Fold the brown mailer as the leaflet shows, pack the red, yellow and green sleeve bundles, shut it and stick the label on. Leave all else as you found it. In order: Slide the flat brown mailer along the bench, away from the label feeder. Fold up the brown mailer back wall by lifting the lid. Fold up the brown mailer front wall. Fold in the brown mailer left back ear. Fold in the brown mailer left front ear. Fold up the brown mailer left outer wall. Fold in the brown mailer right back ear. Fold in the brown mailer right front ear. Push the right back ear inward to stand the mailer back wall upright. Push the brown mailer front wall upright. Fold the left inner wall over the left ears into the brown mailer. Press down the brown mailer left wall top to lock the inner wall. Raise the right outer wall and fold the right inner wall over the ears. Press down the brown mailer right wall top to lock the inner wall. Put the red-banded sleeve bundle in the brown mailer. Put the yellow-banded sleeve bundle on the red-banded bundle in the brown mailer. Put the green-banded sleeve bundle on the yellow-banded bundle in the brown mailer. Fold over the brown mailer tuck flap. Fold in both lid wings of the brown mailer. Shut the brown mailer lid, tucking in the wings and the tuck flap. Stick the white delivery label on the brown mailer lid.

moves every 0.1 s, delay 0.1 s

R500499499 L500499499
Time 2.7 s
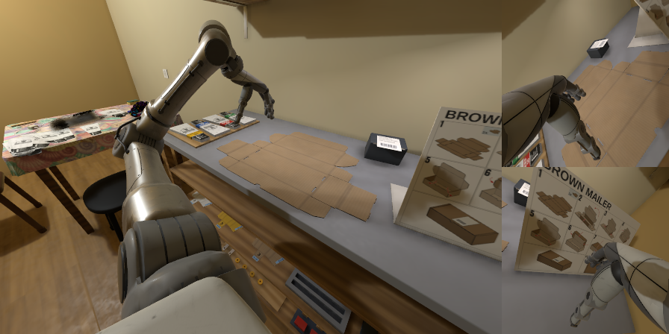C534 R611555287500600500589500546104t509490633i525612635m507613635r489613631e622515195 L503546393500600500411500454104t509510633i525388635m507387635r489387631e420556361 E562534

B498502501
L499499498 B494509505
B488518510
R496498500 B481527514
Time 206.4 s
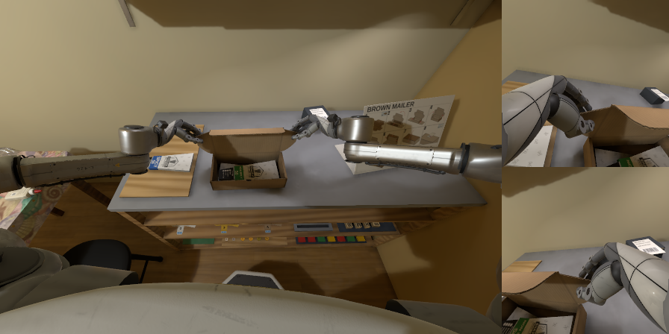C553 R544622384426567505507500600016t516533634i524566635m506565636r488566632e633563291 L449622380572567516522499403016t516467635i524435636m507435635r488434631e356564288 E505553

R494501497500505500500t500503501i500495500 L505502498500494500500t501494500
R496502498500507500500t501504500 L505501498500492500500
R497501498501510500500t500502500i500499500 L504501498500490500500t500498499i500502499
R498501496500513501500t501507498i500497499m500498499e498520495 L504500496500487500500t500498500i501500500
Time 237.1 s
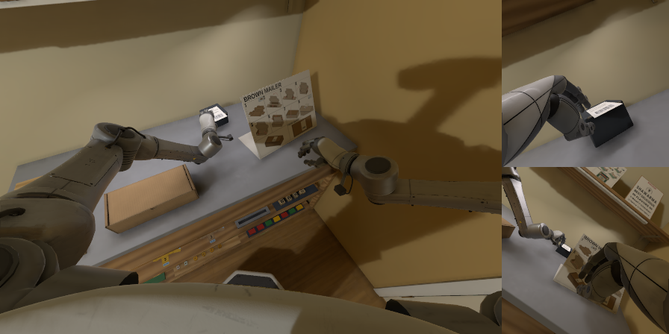C553 R548619350473586542454450573012t516536634i525564635m507564635r489565631e646560271 L452645436495565576531573439030t515472634i525426636m506426635r488426631e410583329 E505553

L510501517
L505499514
L501497511
L499497510
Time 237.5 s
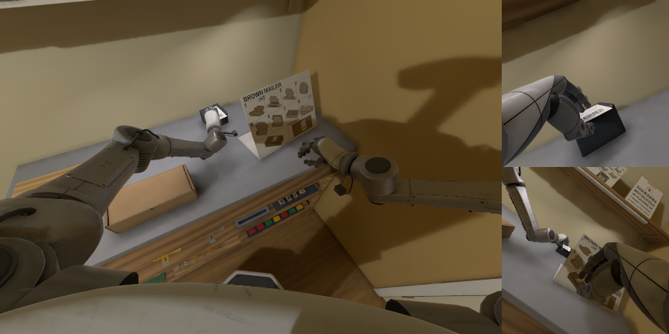C553 R547619350473586542454450573012t516536634i525564635m507564635r489565631e645560270 L455646443495565576531573439030t515472634i525426636m506426635r488426631e419586330 E505553

L499498510t500499500i500502500m500502500r500501500
L500498505t501496500i500506500m500505500r500504500
Le506499502
L500498497i500506500m500505500r500504500
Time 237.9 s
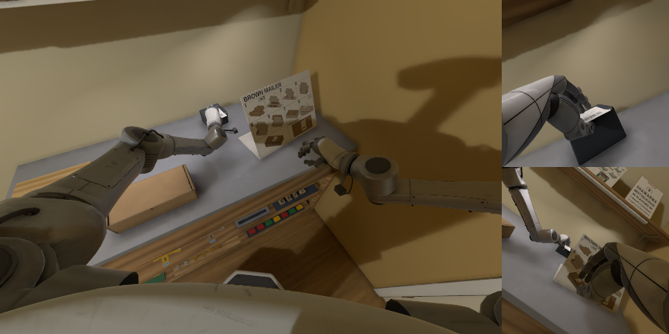C553 R547619350473586542454450573012t516536634i525564635m507564635r489565631e645560270 L455646447495565576531573439025t515470634i525429636m506429635r488428631e423587330 E505553

L499497496t500497501i500506500m500505500r500504500
L499498496i500506500m500505500r500504500
L500499497t501497500i500506500m500505500r500504500
L500499497t501494500i500506500m500505500r500504500
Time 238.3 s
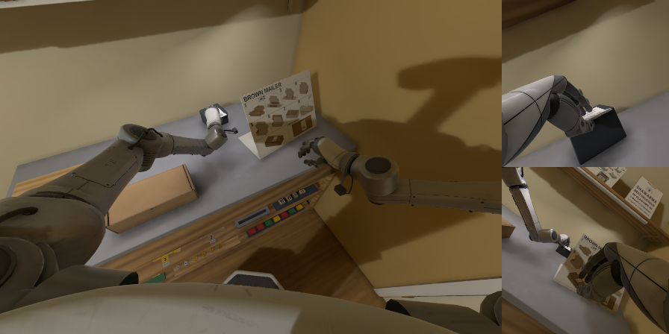C553 R547619350473586542454450573012t516536634i525564635m507564635r489565631e645560271 L456645446495565576531573439015t516467635i525437636m506435635r489433631e422586331 E505553

L500498497t501494500i500506500m500505500r500504500
L499498497t501495500i500506499m500505500r500504500
L499498496t501495500m500505500r500504500
L500499496t501495500m500505500r500504500
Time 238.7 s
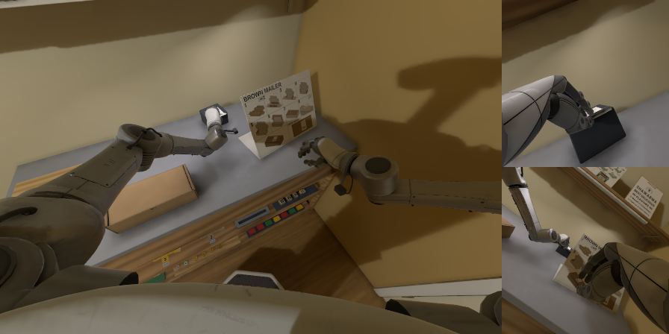C553 R547619350473586542454450573012t516536634i525564635m507564635r489565631e645560270 L456645445495565576531573439002t517461635i525444636m506441635r489438631e421586331 E505553

L500499497t500498500m500501500r500505500
Lt501486494i498509496m500504497r500507500
L500498498t503473487i496516493m499508495r500507500
L500492498t504465481i495521489m499511493
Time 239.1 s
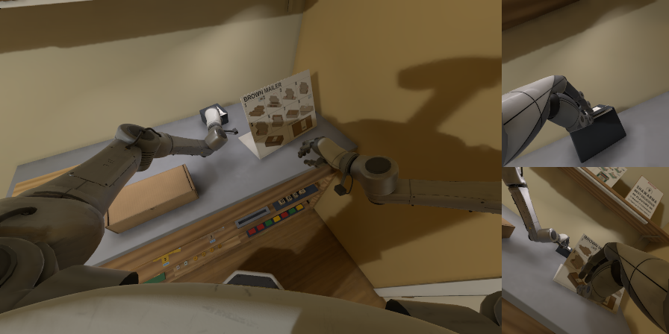C553 R547619350473586542454450573012t516536634i525564635m507564635r489565631e645560270 L456645444495565576531573439000t517458634i525444635m507443635r488444632e421585331 E505553

L499485499t504466482i496521489r500506497
L498480500t503468484i497523489m500510495r500506497
L496478503t502473486
L495476506t502474486i495524488r500501500e497485505
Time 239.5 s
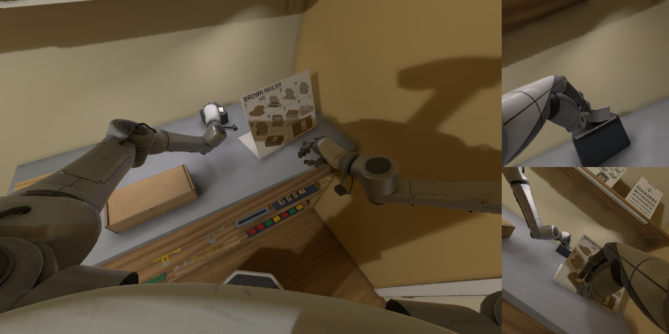C553 R547619350473586542454450573012t516536634i525564635m507564635r489565631e645560271 L455639445495565576531573439000t518452632i524443636m507444634r488451629e418582332 E505553

L492474507t502474486
L488474502t502474486r501500500
L485476495t501474487
L478478484t501474486m498510494r500501500
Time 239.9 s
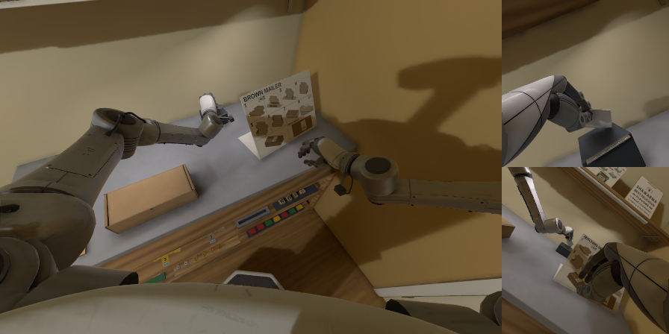C553 R547619350473586542454450573012t516536634i525564635m507564635r489565631e645560270 L452628447495565576531573439000t518452632i525444636m508444635r489451629e413575333 E505553

L473479475t501474486e464480491
L477482471t501474486e467481490
L488485469t501474487r500501500e475486491
L506488466t501474487e485491494
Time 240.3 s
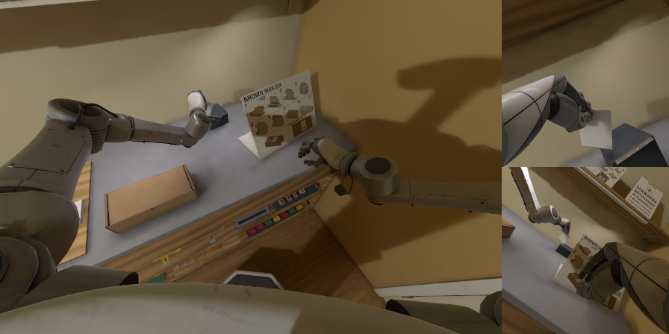C553 R548619350473586542454450573012t516536634i525564635m507564635r489565631e646560271 L443620437495565576531573439000t518453632i525445635m507445634r489452629e399566330 E505553

L521491462500499500500t501474487e495497498
L527493459500496499500t501474487r500501500e501503500
L527494456501494497500t501474487e506508502
L524494454501492496500t501474487e509513502
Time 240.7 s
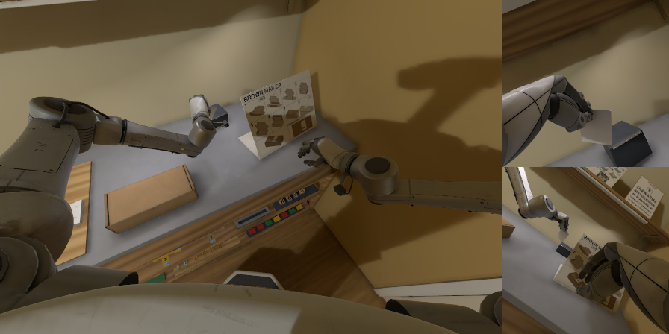C553 R547619350473586542454450573012t516536634i525564635m507564635r489565631e645560271 L450616420493565576534573441000t518453632i525445635m507445634r489453629e394564328 E505553

L520494452502489496500t501474487e512515503
L518494449502487495500t500474487e515519503
L517494449502487495500t500474487e516523502
L516495457501489496500t500474487e516527500
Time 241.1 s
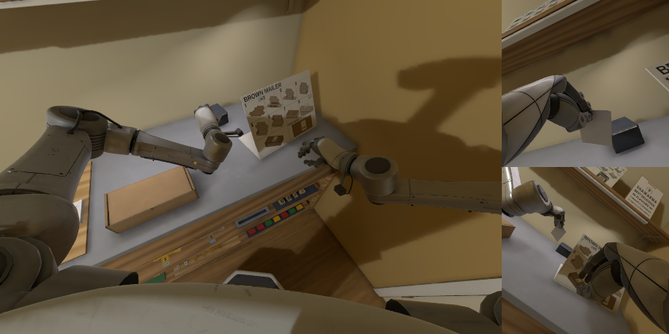C553 R548619350473586542454450573012t516536634i525564635m507564635r489565631e645560271 L458613400486564576548571449000t518453632i525445635m507445634r489454629e397569328 E505553

L515497467501492496500t500474487e511559482
L511497472501493497500t500474487e511586463
L505497473502492498500t500475487e518587456
L505497470502492497500t500475487e529577456
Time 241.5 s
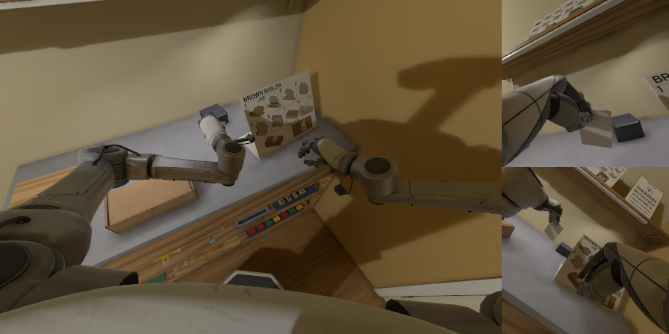C553 R547619350473586542454450573012t516536634i525564635m507564635r489565631e645560271 L463612385480564574557569455000t518453632i525445635m507445634r489454629e402592321 E505553

L508497468502491497500t500475487e537567457
L505498477502493498500t499475487i494523487e530542470
L502500490t499475488e514517487
Lt499475488
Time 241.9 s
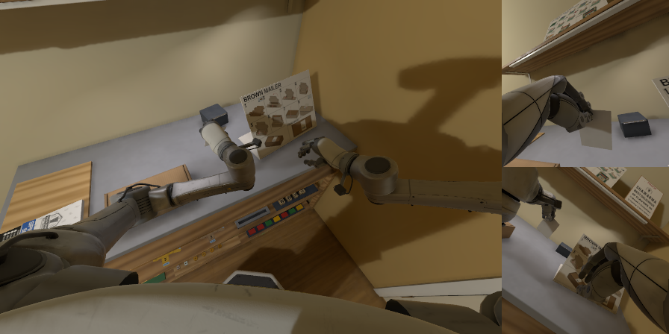C553 R547619350473586543454450573012t516536634i525564635m507564635r489565631e645560271 L465610375476564573564567462000t518453632i525445635m507445634r489454629e414619304 E505553

Lt499475488i494523488
Lt499475488
Lt499475488
Lt499475488 B500500502
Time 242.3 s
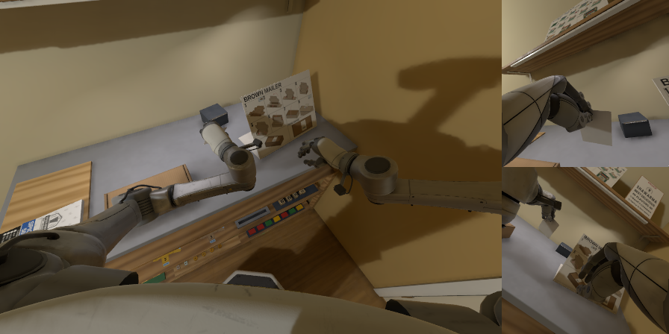C553 R547619350473586542454450573012t516536634i525564635m507564635r489565631e645560271 L466610375475564573564567463000t518453632i525445635m507445634r489454629e415619304 E505553

Lt499475488 B498500512
Lt499475487i494523487m499509495 B496500527
Lt498475487 B495501543
Lt498475488 B493501555
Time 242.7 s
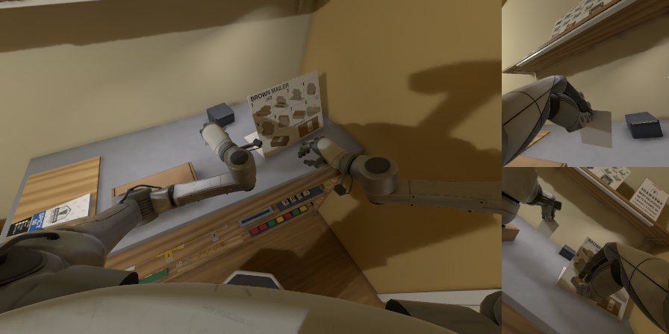C553 R547619350473586542454450573012t516536634i525564635m507564635r489565631e645560269 L465610375475564573564568463000t518453632i525445635m506445634r489454629e415619305 E505553

Lt498475488 B492501564
Lt498475488 B491501569
Lt498475488 B491501569
Lt498475488 B492500564
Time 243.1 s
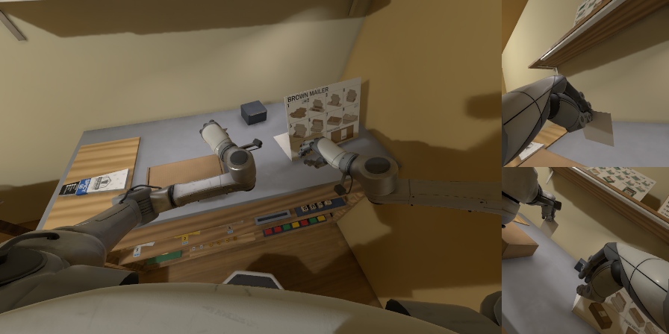C553 R547619350473586542454450573012t516536634i525564635m507564635r489565631e647560267 L466610375475564573564567463000t518453632i525446635m506446634r489454629e417619306 E505553

Lt498475488 B493500556
Lt498475488m500507496 B494501544
Lt497475487 B496501529
Lt497475487 B499500513
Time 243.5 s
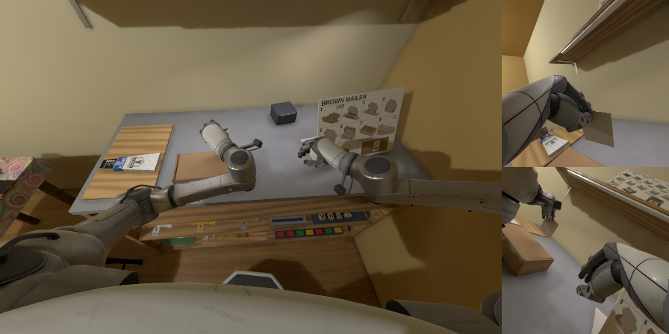C553 R548619350473586542454450573012t516536634i525564635m507564635r489565631e646560270 L466610375476564573564567463000t518453632i525446635m506446634r489454629e416620305 E505553

Lt497475488
Lt497475488
Lt497475488i494523487
L498499498t497475488
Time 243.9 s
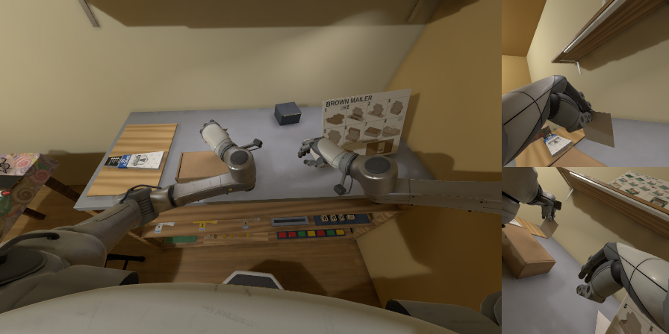C553 R547619350473586542454450573012t516536634i525564635m507564635r489565631e645560271 L465610375475564573564567463000t518453632i525446635m506446634r489454629e414619304 E505553

Lt497475488i494523487
Lt497475488
Lt496475488
Lt496475488
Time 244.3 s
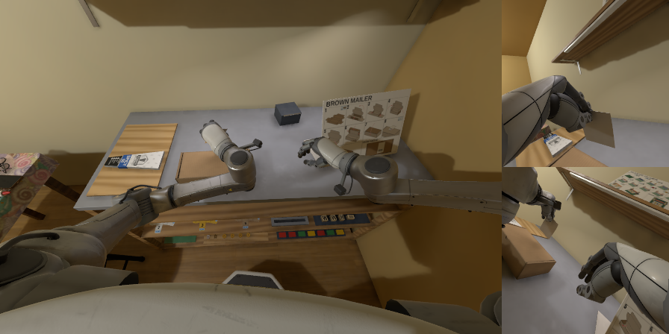C553 R548619350473586542454450573012t516536634i525564635m507564635r489565631e645560271 L465610375475564573564567463000t518453632i525446635m506446634r489454629e415620304 E505553

Lt496475488
R497499500 L499500498t496475488
R486502505497498497500 L497506493t496475488i494524487m500506497e500508490
R473506512493496494500 L494513487t496475488e499516479
